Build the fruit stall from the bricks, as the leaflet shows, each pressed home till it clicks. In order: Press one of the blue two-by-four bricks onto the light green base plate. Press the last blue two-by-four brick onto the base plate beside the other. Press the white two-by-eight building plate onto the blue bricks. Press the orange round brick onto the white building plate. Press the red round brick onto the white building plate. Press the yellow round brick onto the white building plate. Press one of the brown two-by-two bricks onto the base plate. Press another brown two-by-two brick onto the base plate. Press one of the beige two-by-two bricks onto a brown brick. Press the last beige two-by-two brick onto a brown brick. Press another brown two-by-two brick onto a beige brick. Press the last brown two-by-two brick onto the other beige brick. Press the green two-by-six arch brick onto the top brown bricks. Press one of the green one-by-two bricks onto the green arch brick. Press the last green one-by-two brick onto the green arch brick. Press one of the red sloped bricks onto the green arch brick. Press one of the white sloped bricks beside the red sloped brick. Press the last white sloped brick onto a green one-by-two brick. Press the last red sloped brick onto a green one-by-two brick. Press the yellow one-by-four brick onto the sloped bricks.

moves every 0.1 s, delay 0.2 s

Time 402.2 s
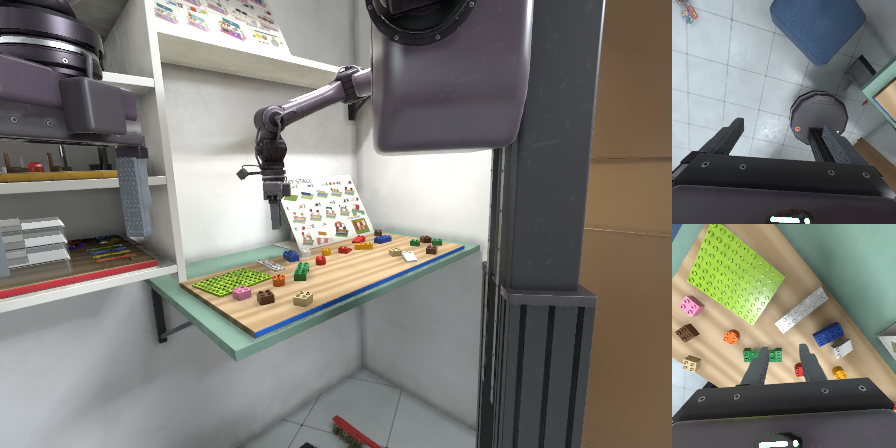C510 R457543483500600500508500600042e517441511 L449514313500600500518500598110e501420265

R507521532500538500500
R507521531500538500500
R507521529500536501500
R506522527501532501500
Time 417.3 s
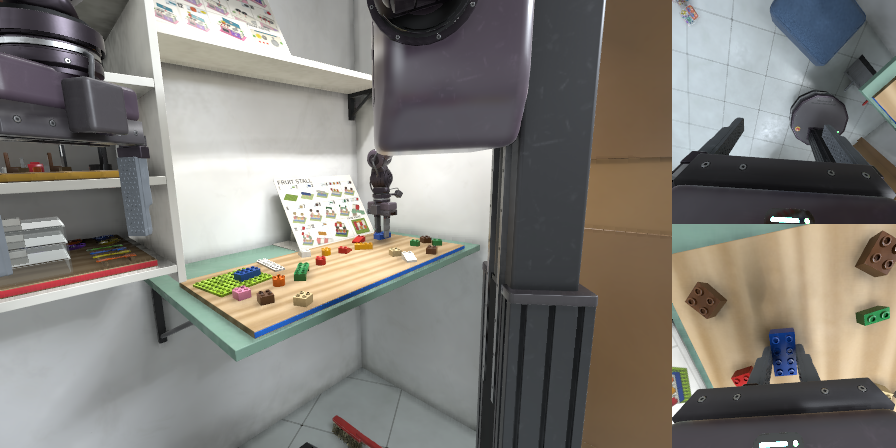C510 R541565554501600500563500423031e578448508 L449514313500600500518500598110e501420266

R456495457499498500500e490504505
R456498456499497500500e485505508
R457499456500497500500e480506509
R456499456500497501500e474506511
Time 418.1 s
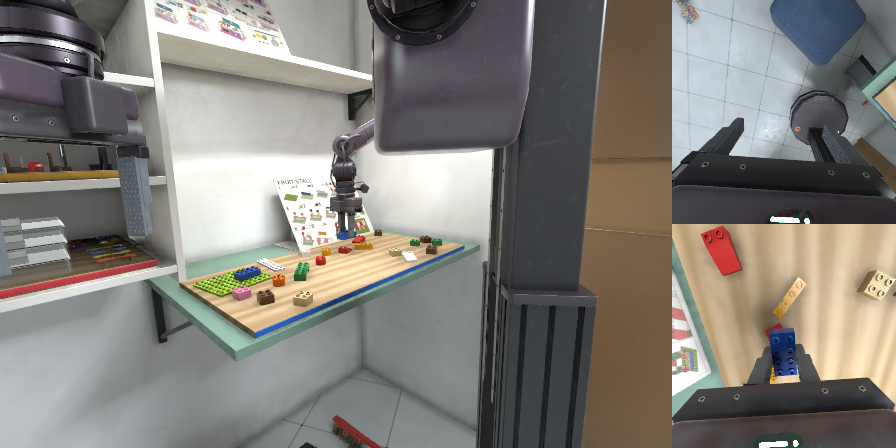C510 R505558519500600500568500427031e568451512 L449514313500600500518500598110e501420266

R456498456499497500500
R456498456500497500500
R456498456
R457498457500498500500e441505491
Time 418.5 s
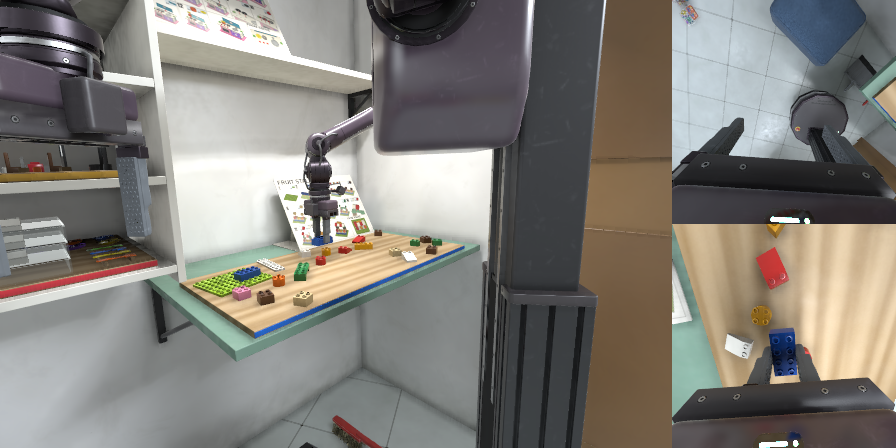C510 R482558497501600500572499431031e541454516 L449514313500600500518500598110e501420266

R456498457500497501500e442504486
R456498457500497501500e443502481
R457499456500497500500
R457499456
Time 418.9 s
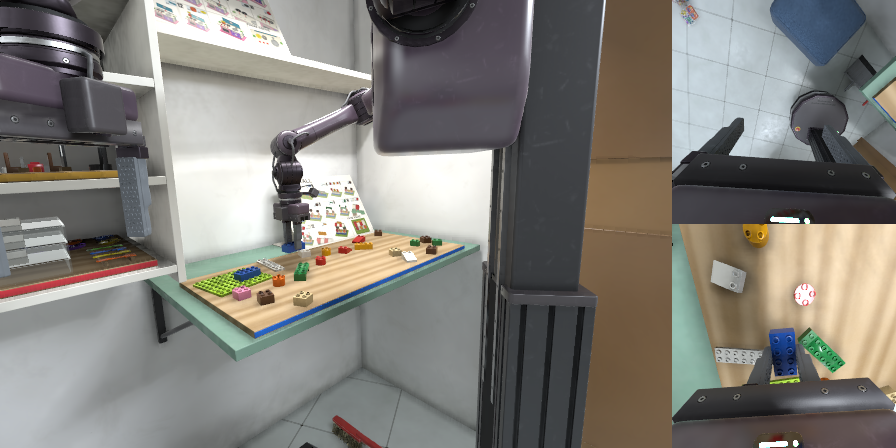C510 R464557480501600500574500433031e522456513 L449514313500600500518500598110e501420266

R457499456499498501500
R456498457499497501500
R458500459500497500500
R466508466
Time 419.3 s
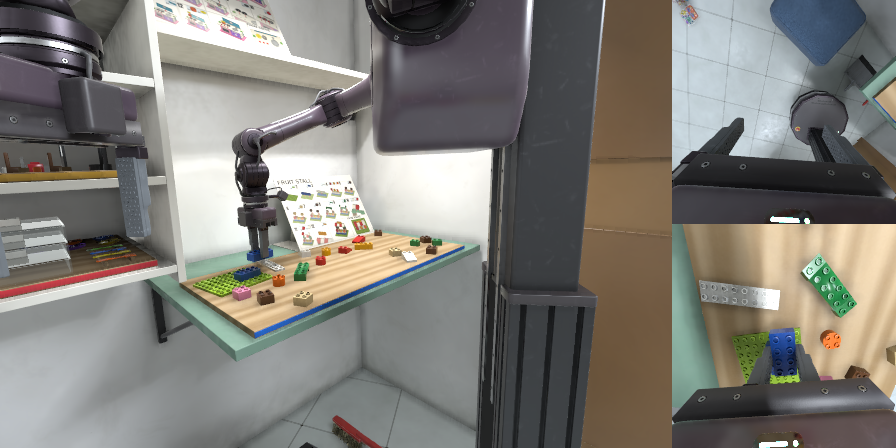C510 R444557461501600500576500435031e498458501 L449514313500600500518500598110e501420266

R477516475500498501500
R489519488
R498519498500500501500
R501512502e497503494
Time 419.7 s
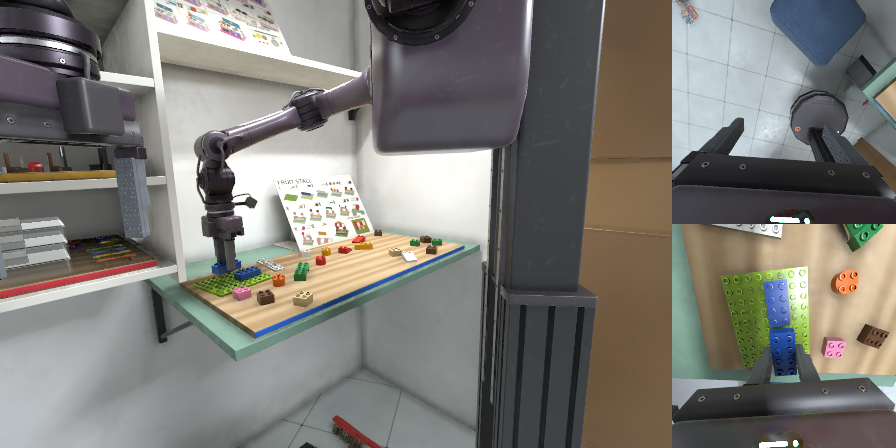C510 R428562445501600500579499439031e483463483 L449514312500600500518500598110e501420265

hold
hold
hold
hold
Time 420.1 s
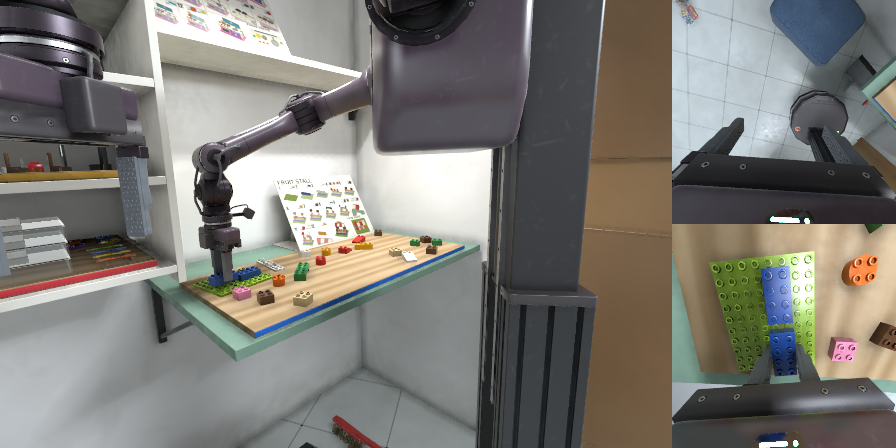C510 R427566445500600500579500438031e482464482 L449514313500600500518500598110e501420265

hold
R502499503
hold
hold
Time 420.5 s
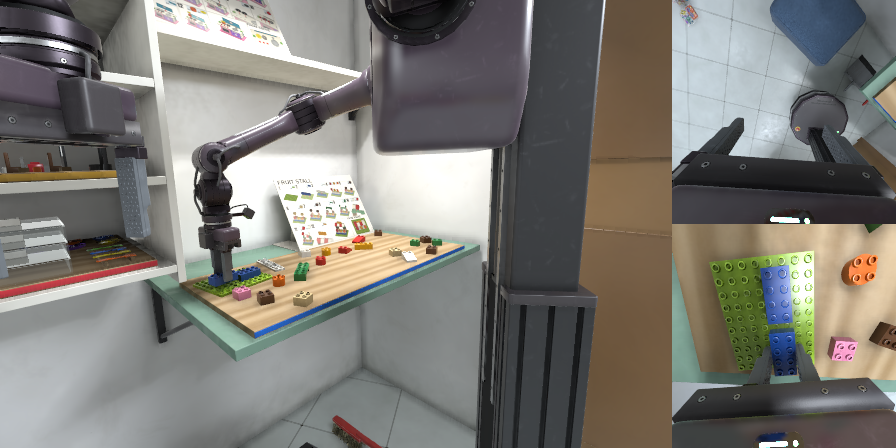C510 R428566445500600500579500438031e482464482 L449514312500600500518500598110e501420265

hold
R503501503
R505504505
R504505504
R502504502
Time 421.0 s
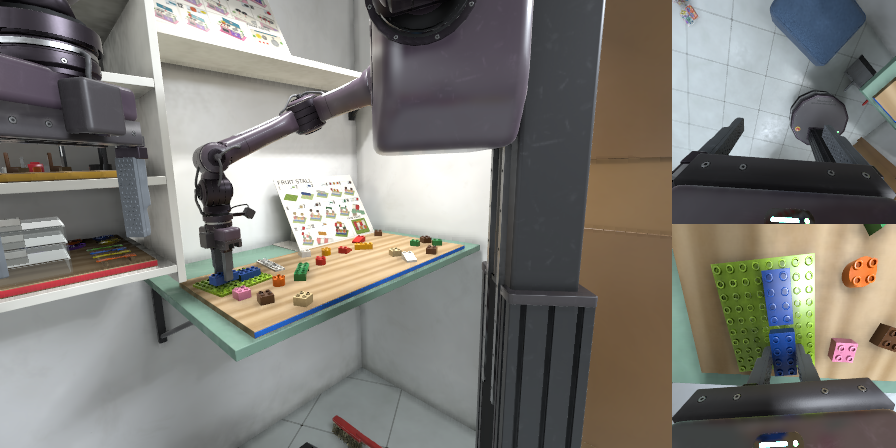C510 R428567446500600500579500438031e483464483 L449514312500600500518500598110e501420265

R502505501
R502506501
R502508501
R502511501
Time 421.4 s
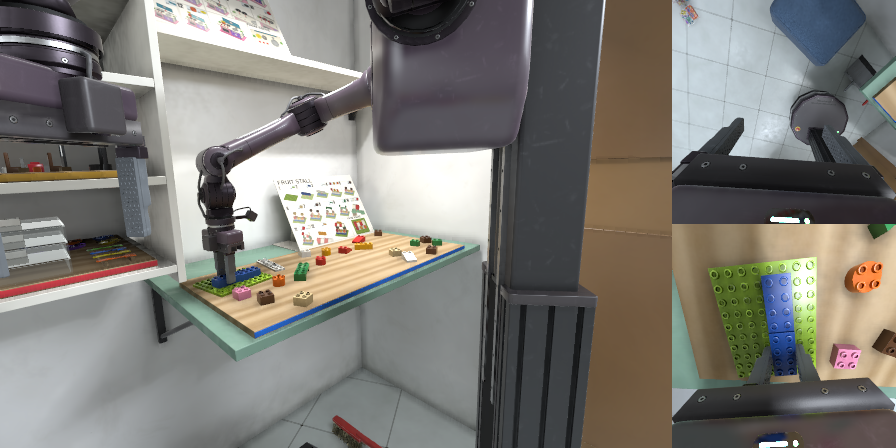C510 R429568446500600500579500438031e483465483 L449514312500600500518500598110e501420265

hold
hold
hold
hold
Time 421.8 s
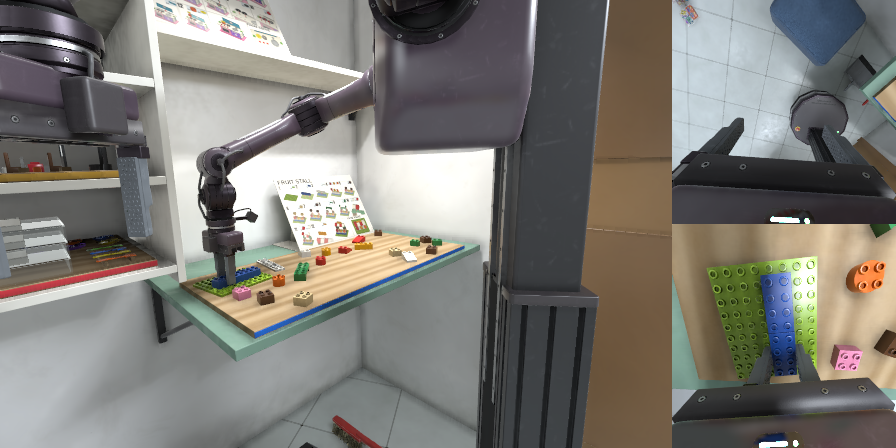C510 R429569446500600500579500438031e483465483 L449514312500600500518500598110e501420266

R502504501
R502500501500500500510
R502499501
hold
hold
